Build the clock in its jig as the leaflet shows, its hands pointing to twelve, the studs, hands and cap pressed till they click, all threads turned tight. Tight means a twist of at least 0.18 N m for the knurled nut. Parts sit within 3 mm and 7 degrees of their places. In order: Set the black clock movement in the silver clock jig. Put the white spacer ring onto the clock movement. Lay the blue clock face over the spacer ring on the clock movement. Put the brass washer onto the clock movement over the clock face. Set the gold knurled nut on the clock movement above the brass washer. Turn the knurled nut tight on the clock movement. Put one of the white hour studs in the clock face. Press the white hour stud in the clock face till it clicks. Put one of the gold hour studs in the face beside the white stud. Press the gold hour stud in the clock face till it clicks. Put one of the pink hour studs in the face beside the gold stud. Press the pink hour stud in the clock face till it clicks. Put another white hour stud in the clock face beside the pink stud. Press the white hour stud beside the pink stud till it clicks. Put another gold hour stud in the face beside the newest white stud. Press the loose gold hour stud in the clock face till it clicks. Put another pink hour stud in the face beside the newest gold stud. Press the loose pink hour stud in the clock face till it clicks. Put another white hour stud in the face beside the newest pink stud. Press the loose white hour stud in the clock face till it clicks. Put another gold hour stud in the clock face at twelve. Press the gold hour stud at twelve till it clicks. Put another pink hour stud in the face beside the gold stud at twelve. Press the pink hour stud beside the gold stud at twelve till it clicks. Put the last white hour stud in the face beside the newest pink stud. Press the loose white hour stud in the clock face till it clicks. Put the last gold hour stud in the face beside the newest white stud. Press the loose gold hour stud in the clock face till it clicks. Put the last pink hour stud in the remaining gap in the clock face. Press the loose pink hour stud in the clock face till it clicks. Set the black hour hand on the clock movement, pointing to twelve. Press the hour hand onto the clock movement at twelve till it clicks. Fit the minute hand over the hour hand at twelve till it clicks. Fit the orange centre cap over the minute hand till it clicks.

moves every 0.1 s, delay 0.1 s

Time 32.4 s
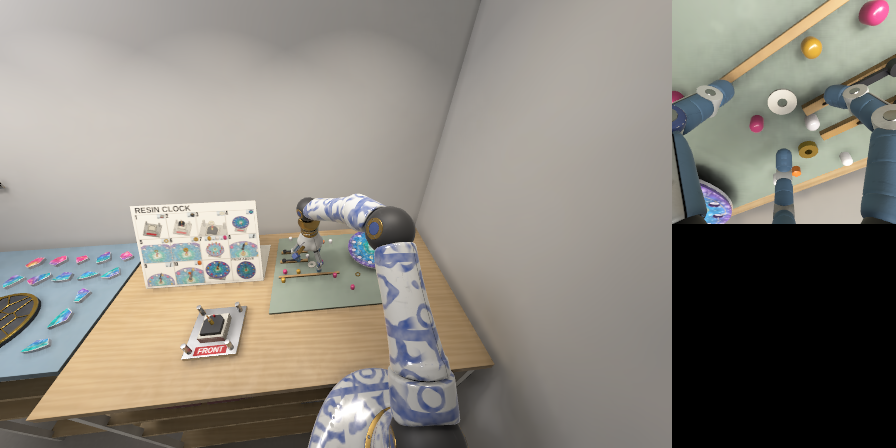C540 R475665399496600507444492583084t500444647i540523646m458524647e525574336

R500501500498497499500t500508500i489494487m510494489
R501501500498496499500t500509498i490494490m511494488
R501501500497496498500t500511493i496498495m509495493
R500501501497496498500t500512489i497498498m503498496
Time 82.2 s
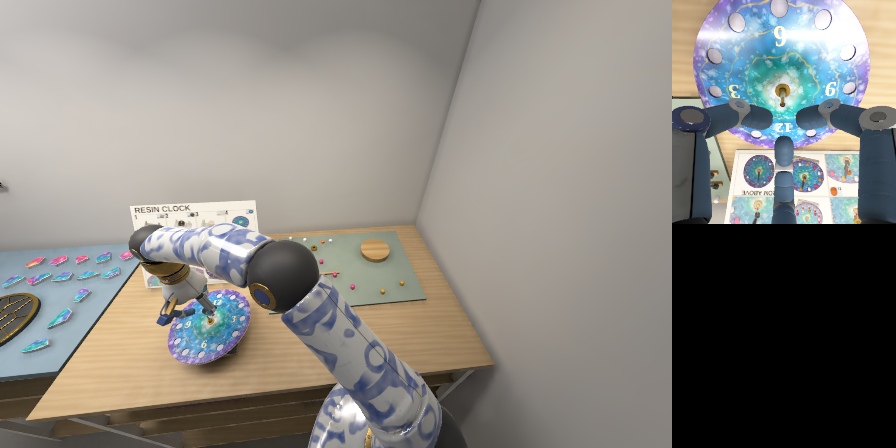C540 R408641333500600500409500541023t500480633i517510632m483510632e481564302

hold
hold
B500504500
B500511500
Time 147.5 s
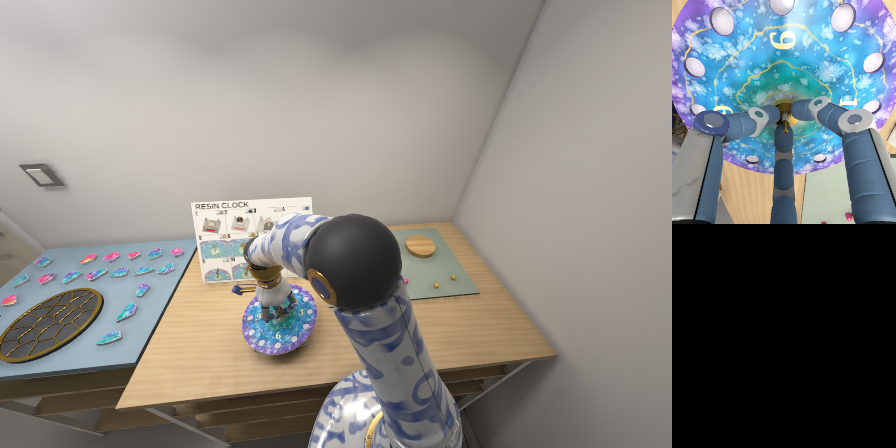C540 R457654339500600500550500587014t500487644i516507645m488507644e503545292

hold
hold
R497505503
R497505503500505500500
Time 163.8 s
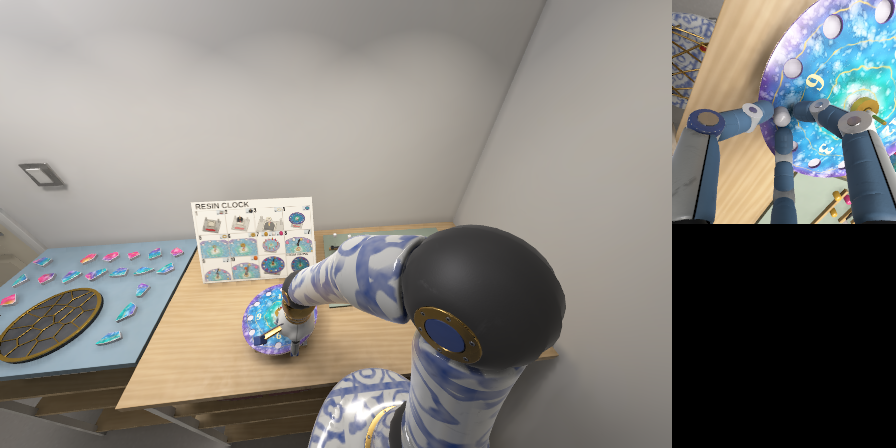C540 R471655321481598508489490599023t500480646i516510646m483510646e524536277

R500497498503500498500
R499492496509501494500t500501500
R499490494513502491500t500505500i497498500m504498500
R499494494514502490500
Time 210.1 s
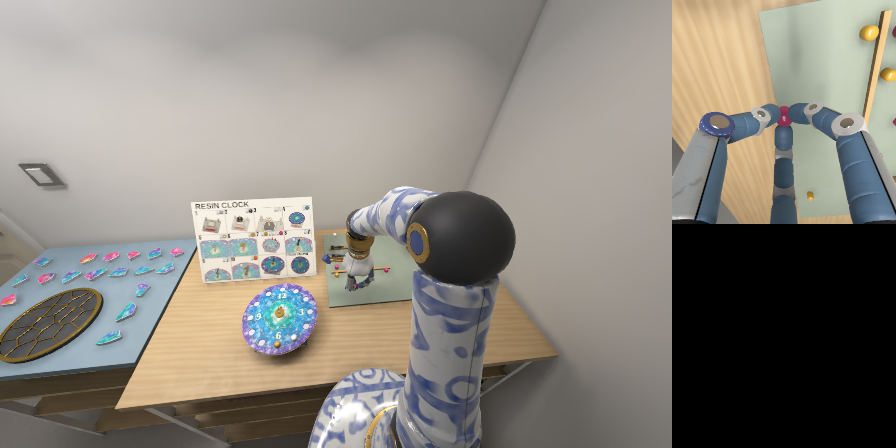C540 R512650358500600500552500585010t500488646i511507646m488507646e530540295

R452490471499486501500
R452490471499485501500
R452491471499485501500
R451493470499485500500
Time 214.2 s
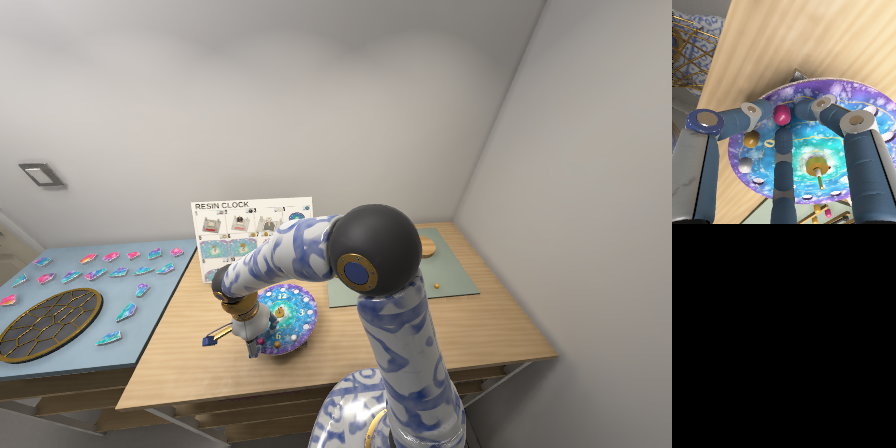C540 R449655319499600502488498599024t500479647i517510646m483510646e509544294

R502494492520500502500t500506500
R501498493515500501500i496498500m504498500
R500499496507500501500t500510496i488493494m512493494
Rt500501500i499499500m501500500
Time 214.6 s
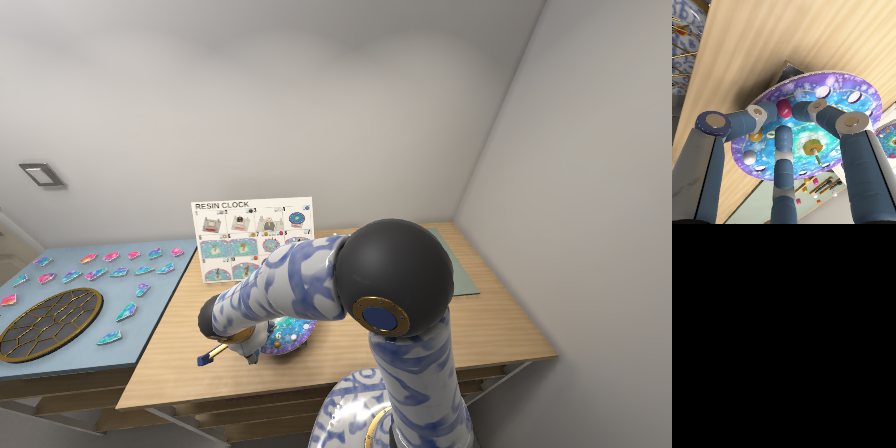C540 R449652317497596527488473595016t500484647i514508646m486508647e511540283

hold
Rt500501502i501500503m500500503
Ri498499501
Rt500505500i496498500m504498500
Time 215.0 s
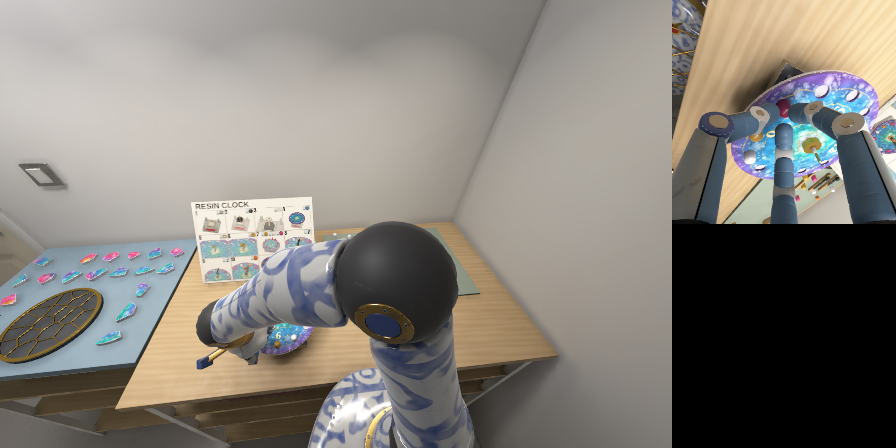C540 R449652317496596529489471595011t500487647i512507646m488507646e511540282

Rt500506500i495498500m505497500
Rt500505500i496498500m505497500
Rt500504500i496497500
R500501501t500504498i496497498m505497497
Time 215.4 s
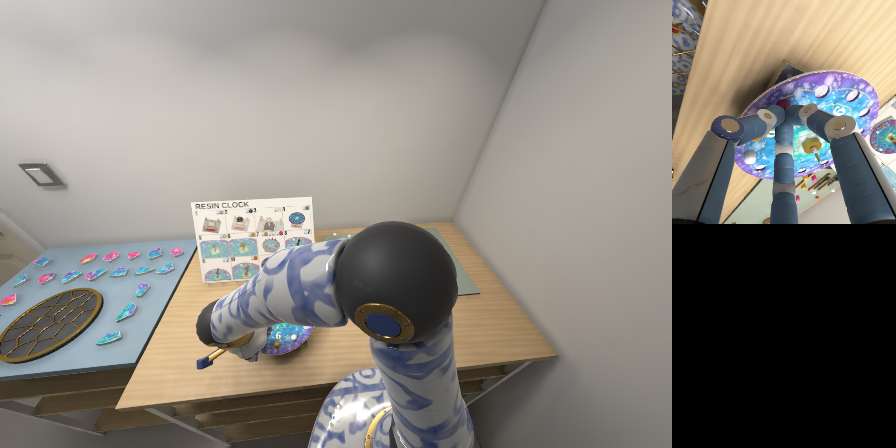C540 R449652317496596529489471595001t500493647i508505647m493504648e511540282

R500502501t500506497i494496497m507496496
R500503501
R500503501t500506497
R500505501i494496497
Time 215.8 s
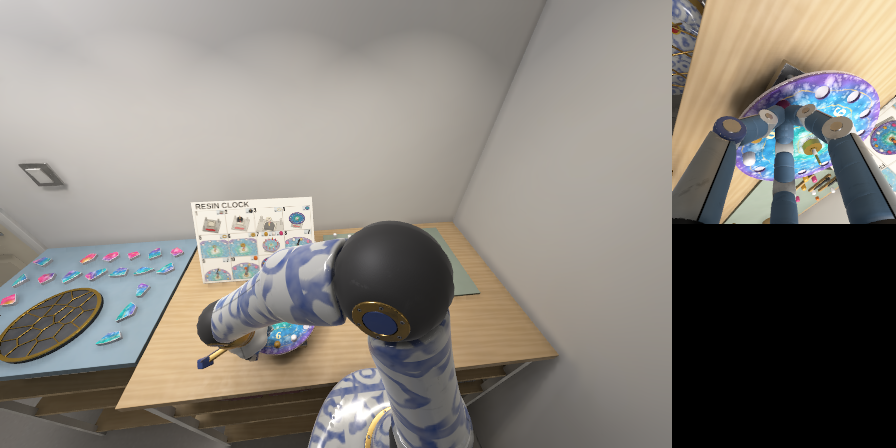C540 R449653317496596529489471595000t500493647i507504647m494504647e511540283

R500508502
R500510503500500502500t500508496i491495495m509494495
R501510503499499506500
R501511504497499504500
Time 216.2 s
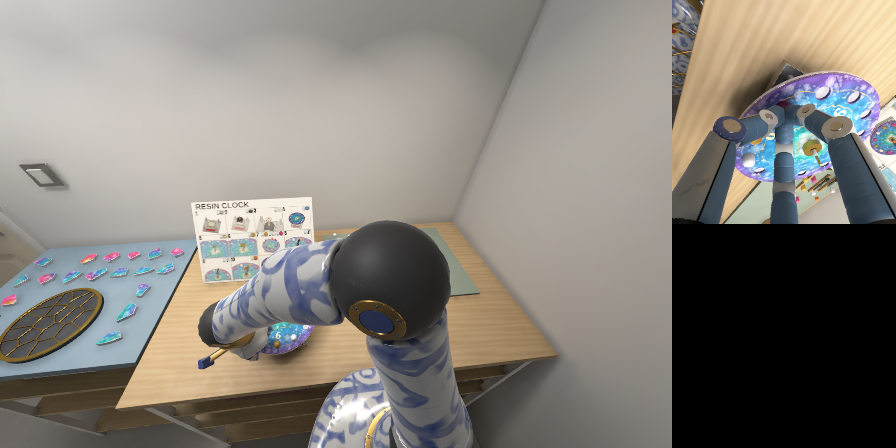C540 R449653318495595529489470595000t500493647i507504647m494504647e510540283

R499513505493500496500
R497513505495501491500
R497514503502502490500
R498514502506502492500
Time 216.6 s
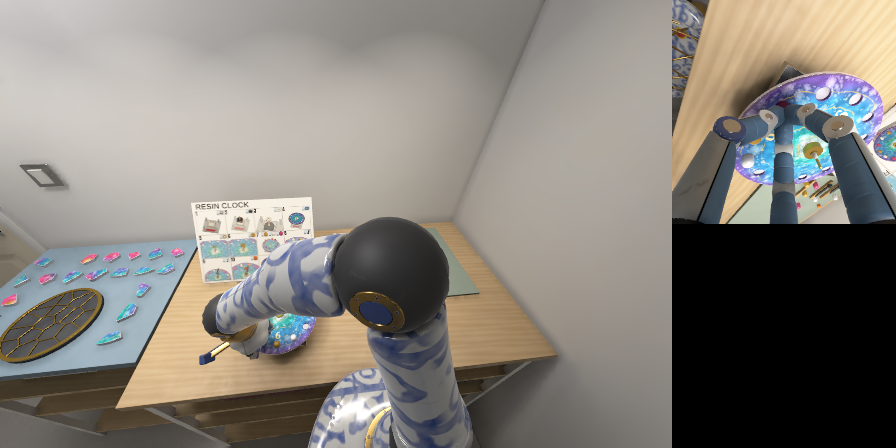C540 R448653318497597525488475596000t500493647i507503647m494503646e509541285

hold
hold
R500514504499500499500
hold
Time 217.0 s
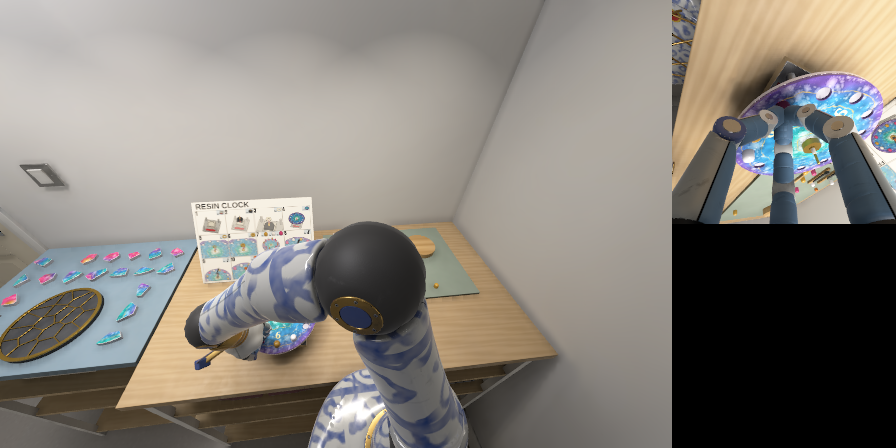C540 R448653318503595531488470595000t500494647i507503646m493503647e506542285

hold
R502505501499499504500
R503495499498499507500
R503482500498499506500
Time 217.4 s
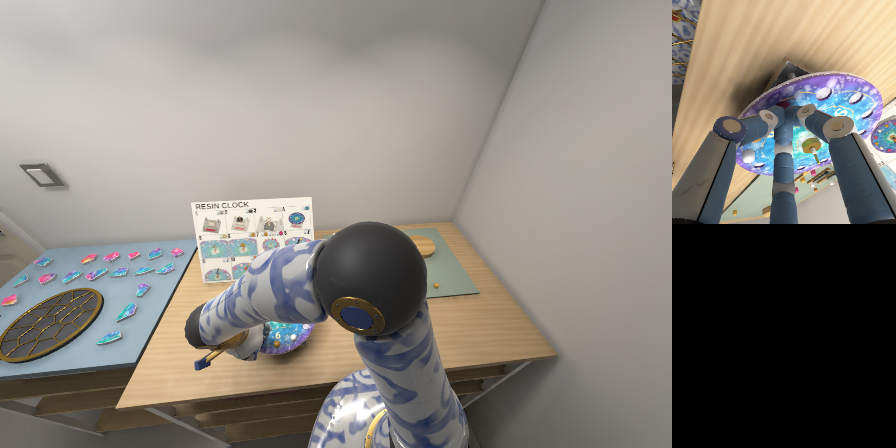C540 R449653318502595530487470595000t500494647i507504647m493504647e508541284

R504470503499500503500
R510469512500502501500t500503498i496498497m504497497
R518475522500505501500t500493499i505503499m495503499
R528487533499507502500t500486499i511506499m489506499
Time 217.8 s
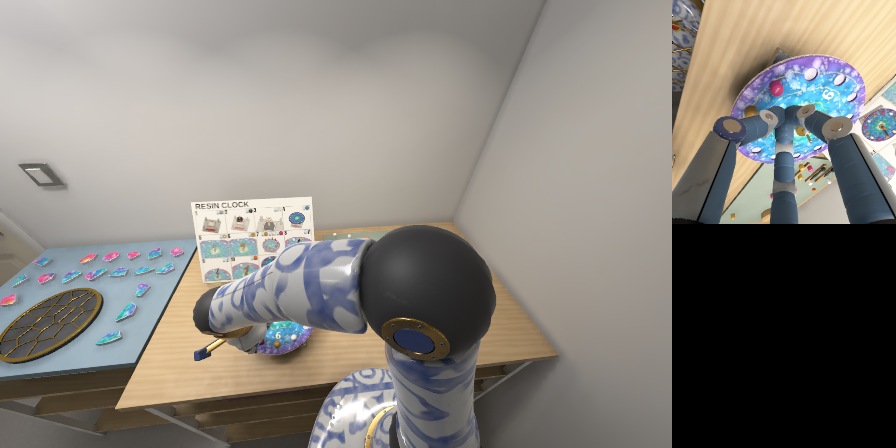C540 R451643320496596529489471595000t500493647i507504647m494504647e516538279

R534499540499508502500t500487500i511506500m489506500
R537506544499509502500
R538507544499509502500
R538506544499509502500
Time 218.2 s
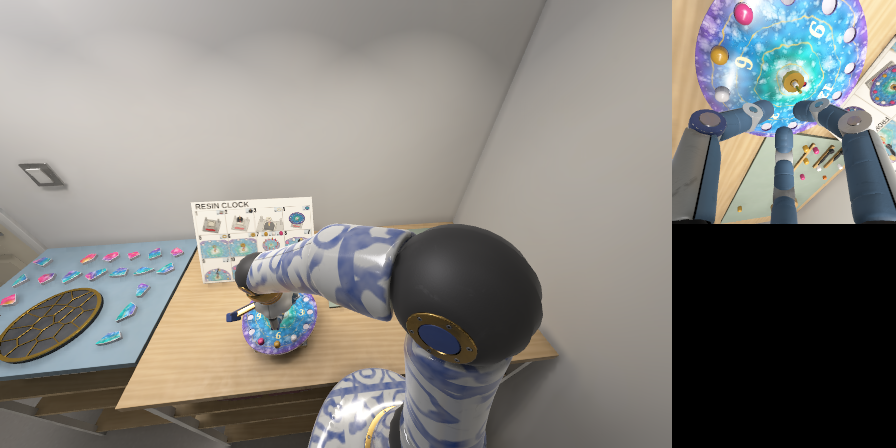C540 R464641335496596528501472596023t500480647i517510646m484509647e522537278

R538506544499509502500
R536507544499509502500
R535507544500509502500
R534508546500509502500
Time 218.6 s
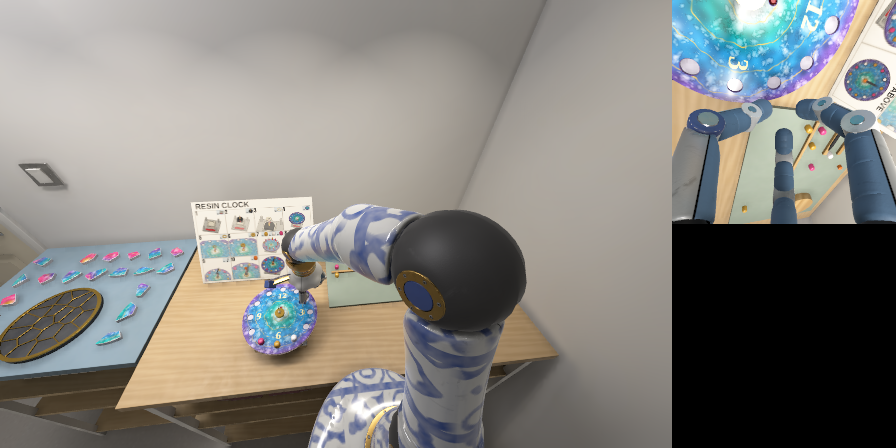C540 R480644354496597526515475596026t500479647i518510647m482510647e523538285

R532508547499509502500
R530509548499509501500
R528510549500509501500
R525510549500509502500
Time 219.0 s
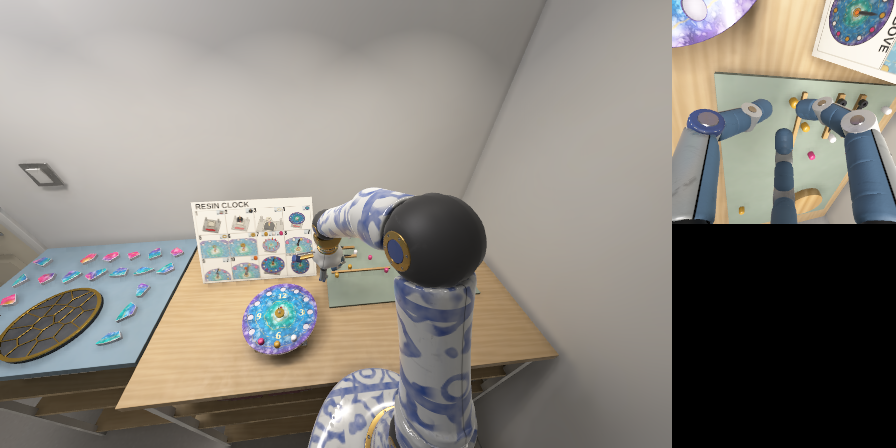C540 R493647374497597524528478593026t500479647i518510647m482510647e524542297

R524510551500509502500
R522511552500509502500
R519511552500509502500
R516512553500509502500
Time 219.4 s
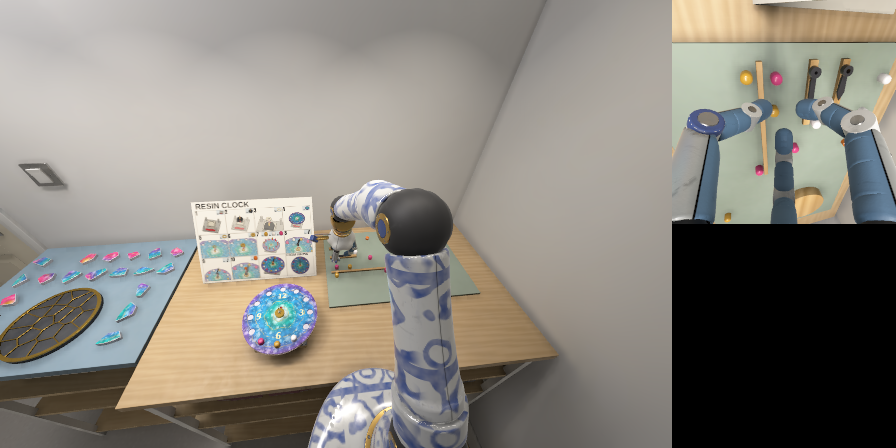C540 R504652395497597523541480589026t500479647i518510647m482510647e525550313

R514512553500509502500
R511513554500509502500
R510512554500509502500
R508512552500508502500
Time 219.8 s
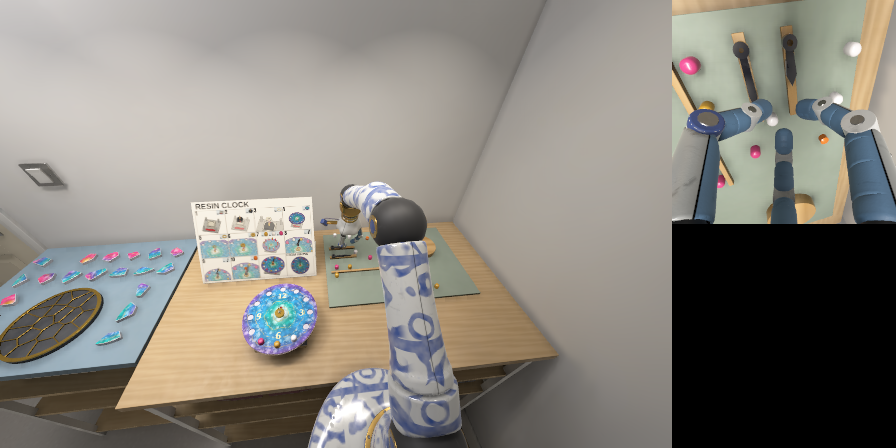C540 R510657418497598522553483583026t500479647i518510647m482510647e526566331

R507512550500508502500
R504509534501506501500
hold
hold
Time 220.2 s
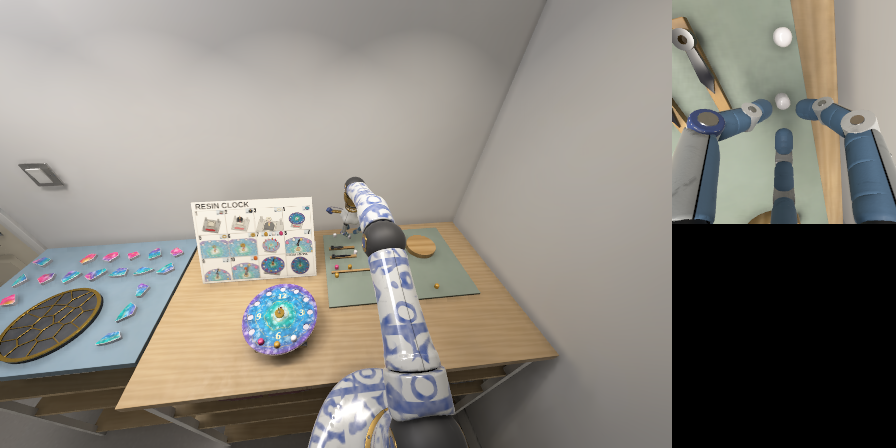C540 R514662437497598520562486577026t500479647i518510647m482510647e525590344

hold
R499500501
hold
R500502500
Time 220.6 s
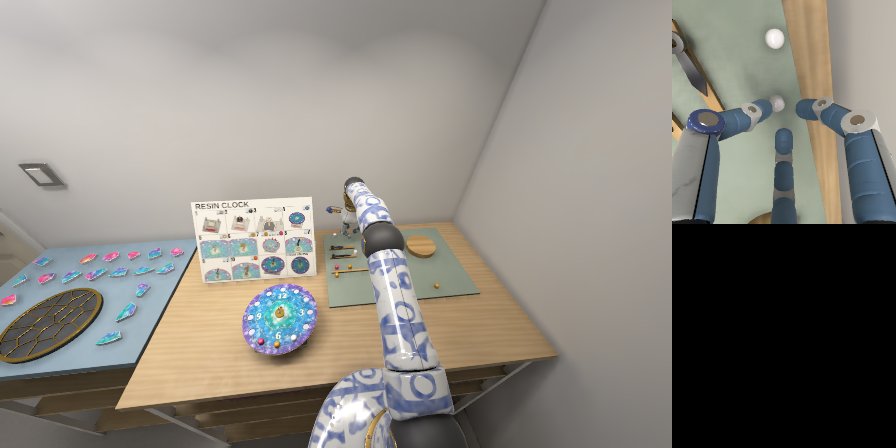C540 R513661438498598522562485577026t500479647i518510647m482510647e525591345

R500509499
R501514499
R501512499
R500509500
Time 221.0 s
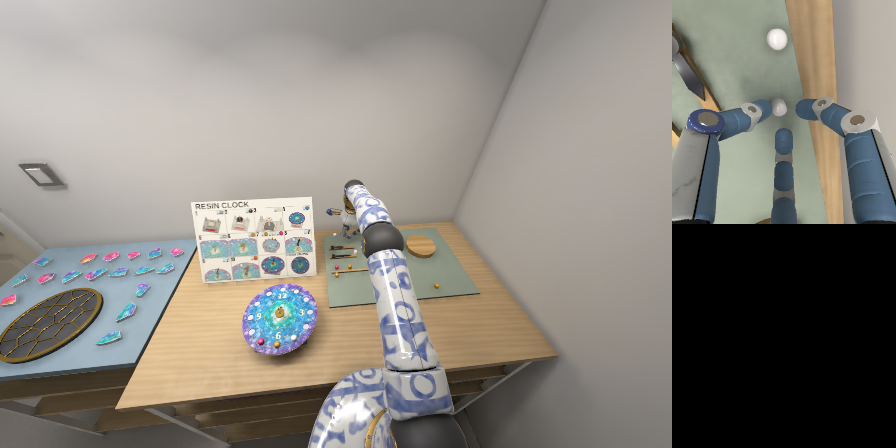C540 R513665438498598522562485577026t500479647i518510647m482510647e525591345

R500508500
R500508500
hold
hold
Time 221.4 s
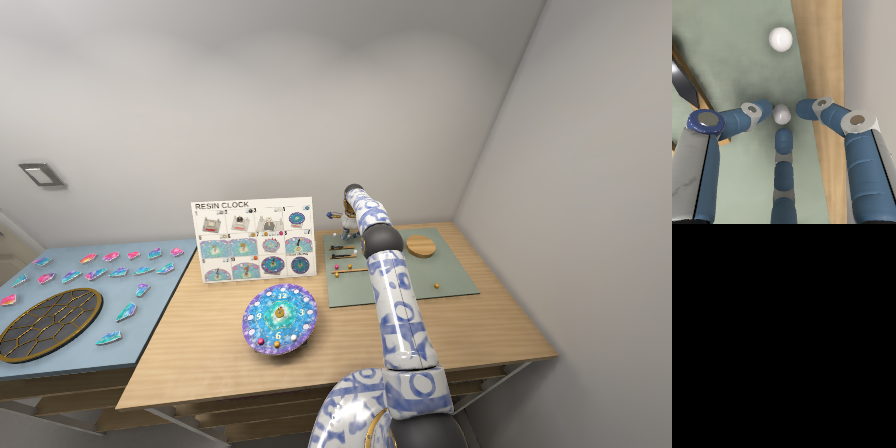C540 R514669438498598522562484577026t500479647i518510647m482510647e525593345

Rt500502500i499500500m502499500
Rt500506500i496498500m505497500
hold
Rt500506500i496497500m505497500
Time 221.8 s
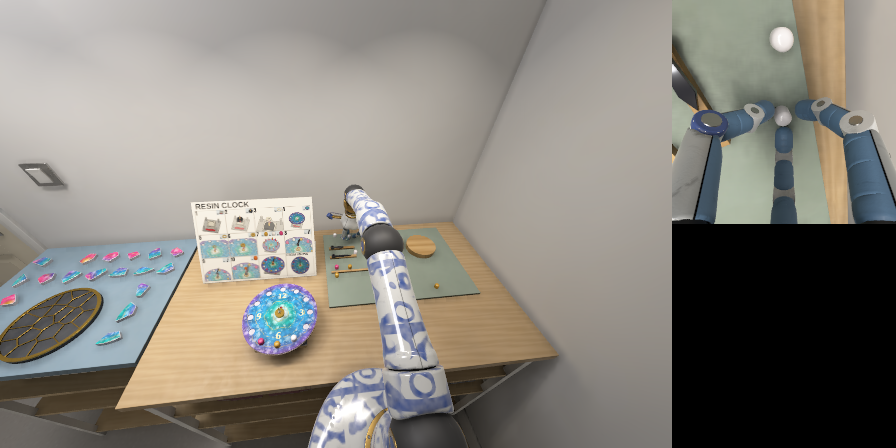C540 R514669438498598522562484577020t500483647i516510647m485509647e525593345

Rt500506500i496497500m505497500
Rt500506500i496497500m505497500
Rt500502499i498499499m503498499
Rt500505497i493496496m508495495
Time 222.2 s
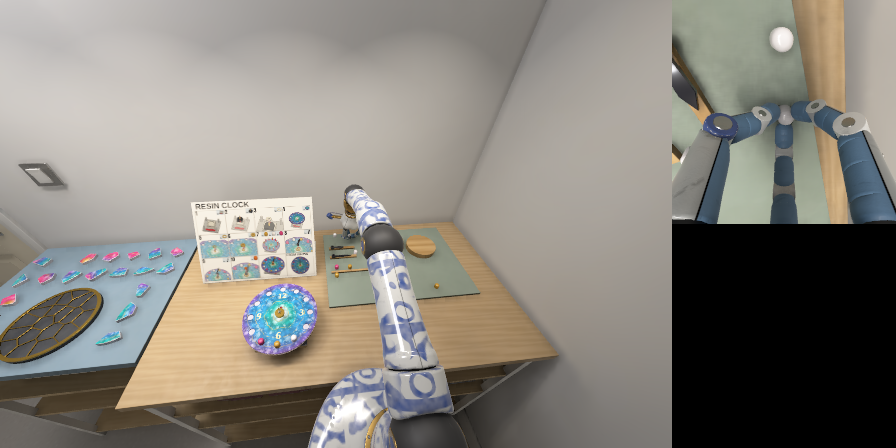C540 R514669438498598522562484577012t500488648i514508648m488507648e525593345

Rt500509494i488493492m513492491
Rt500511494i486492492m513492491
Rt500508496i490495495m509495494
Rm509495495
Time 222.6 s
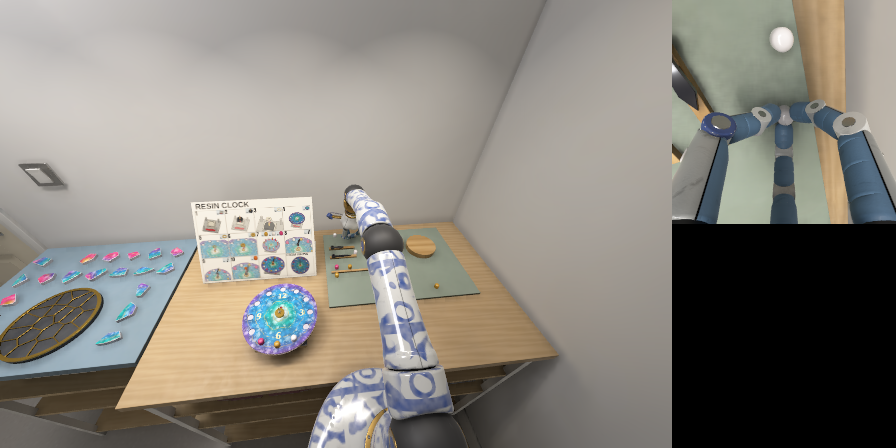C540 R514669438498598522562484577010t500488646i513507646m489506646e525593345

hold
hold
R500486500
R499472499m510494494
R498466497i490494494
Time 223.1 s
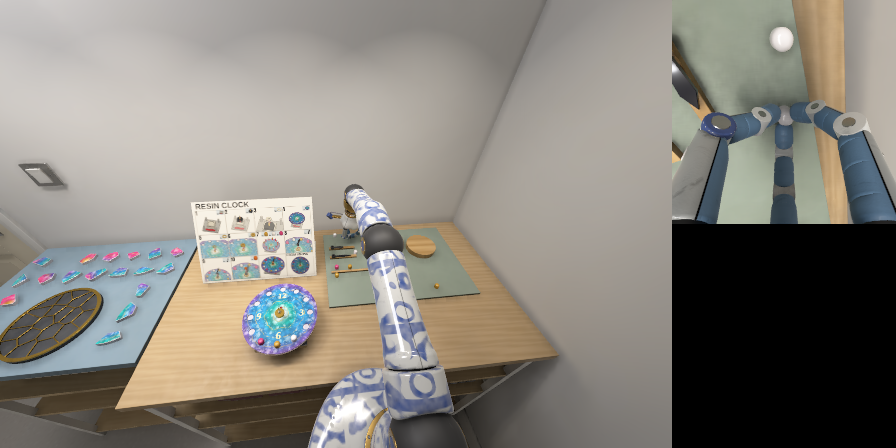C540 R514667438498598522562484577010t500488646i513507646m489506646e525592345

R497466495t500508496i489494494m511494494
R494460490499503500500
R490454484499506500500t500509496
R486451480499507500500t500509495i488493493m512493493
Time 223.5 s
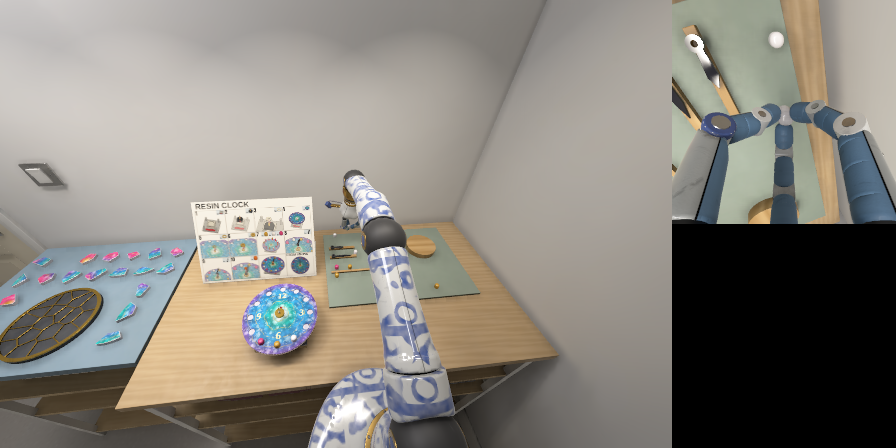C540 R512651436498598522563485576010t500488646i513507646m489506646e524584342

R485452478499507500500t500510494i487492492m513492492
R484453476499508500500
R482454473499508500500t500510495
R479460469499508500500e494471475
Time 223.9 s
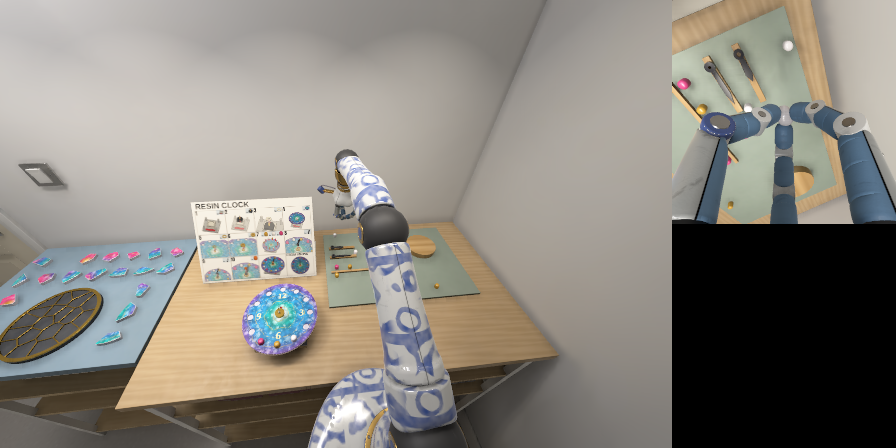C540 R506631426500598521571485569010t500488646i513507646m489506646e521571333

R476468465499509500500e493471472
R473478459499510500500
R471488456499509500500
R470499456499508500500
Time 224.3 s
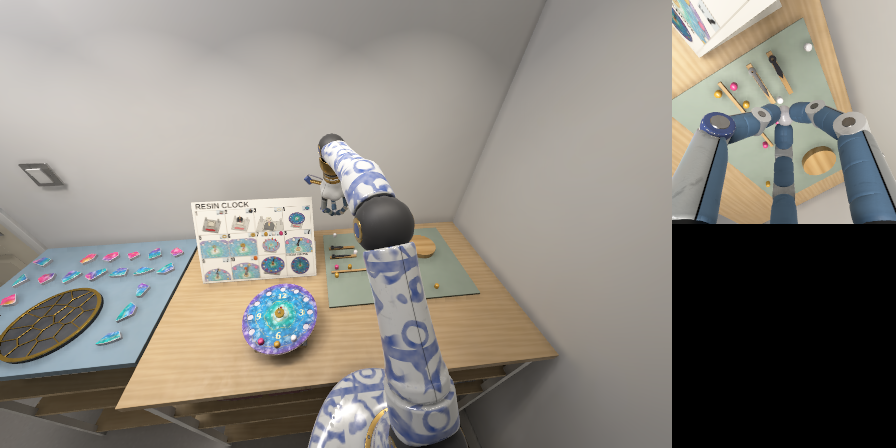C540 R496617411503598521580485559010t500488646i513507646m489506646e517558321

R471508456499508500500
R470514456499508500500
R471517456500508500500
R471519457500507500500
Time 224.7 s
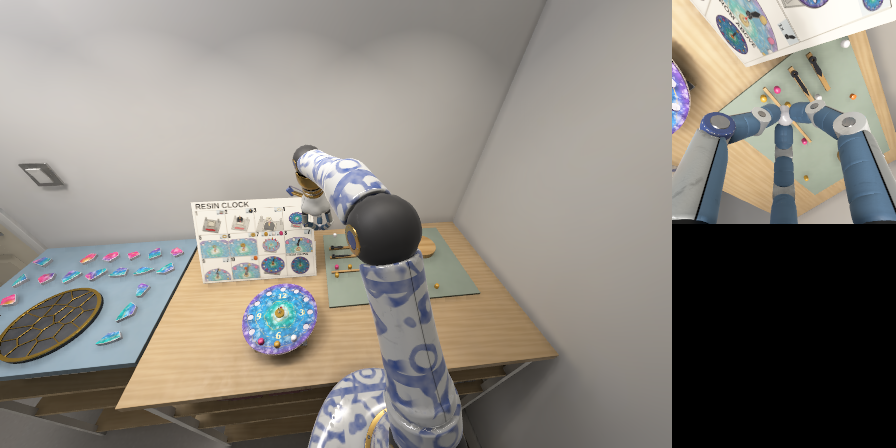C540 R482621390506598520587486547010t500488646i513507646m489506646e513547304

R471519457499507500500
R471518457499507500500
R471518457500508500500
R471519456500508500500
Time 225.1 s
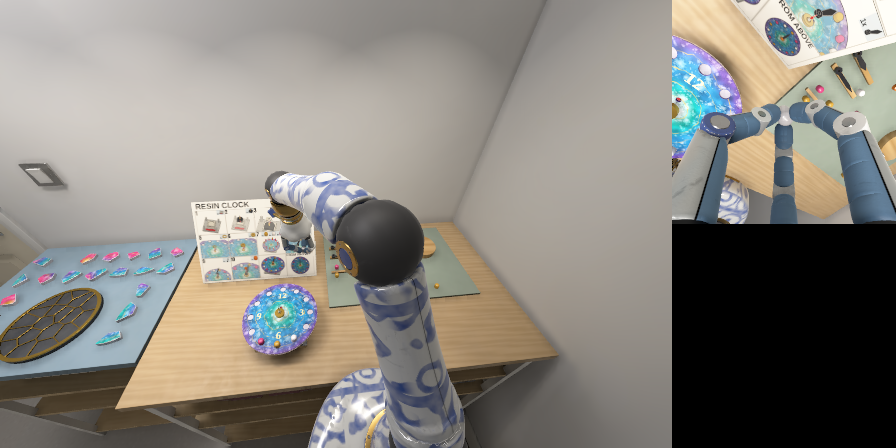C540 R471628374508598519591485539010t500488646i513507646m489506646e511545298

R471519458499507500500
R471519457499507501500
R472519457500507500500
R472518457500507500500
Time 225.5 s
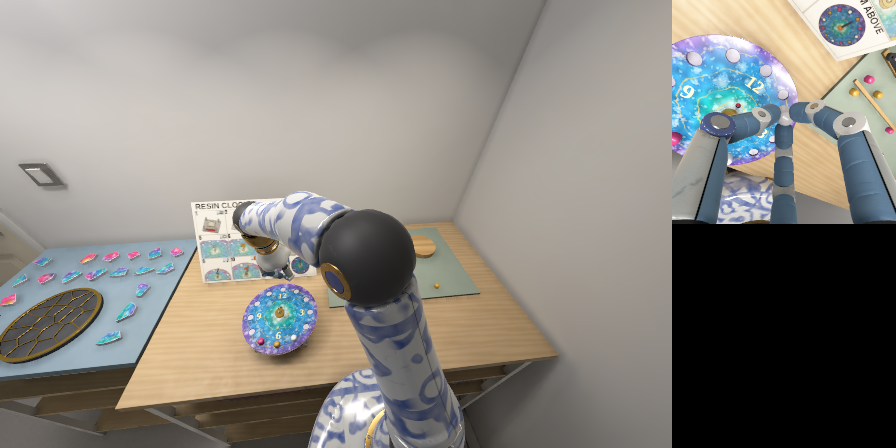C540 R459636355510598518595485528010t500488646i513507646m489506646e506544291

R471519458500508500500
R471519457500508500500
R472519458500507500500
R478521466500506501500
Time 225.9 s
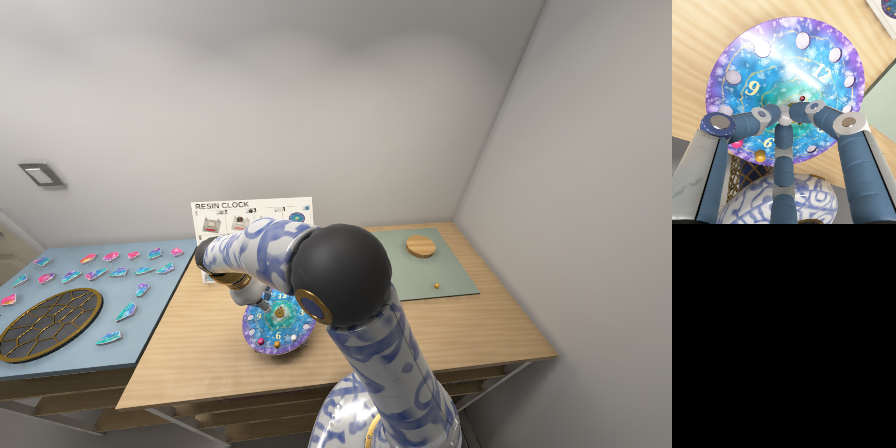C540 R447644337513598518597484517010t500488646i513507646m489506646e499545287

R484521476500504501500
R492513487
hold
R500500499
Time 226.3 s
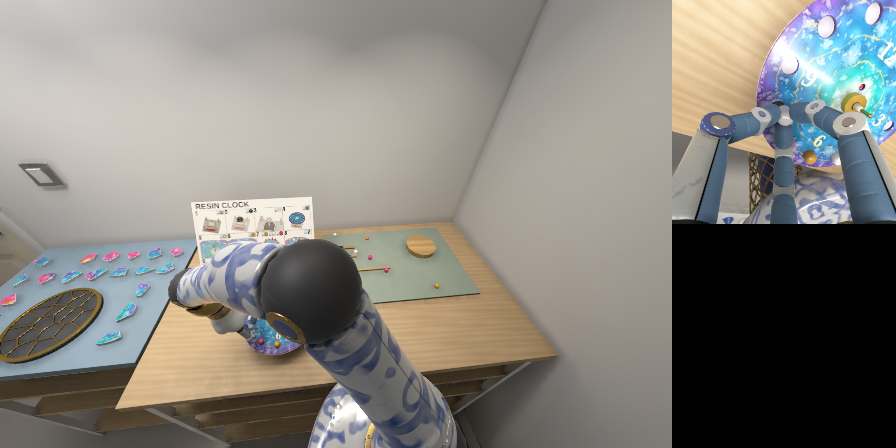C540 R440652326513598517598485511010t500488646i513507646m489506646e493548285

hold
hold
R500503501
R499505500
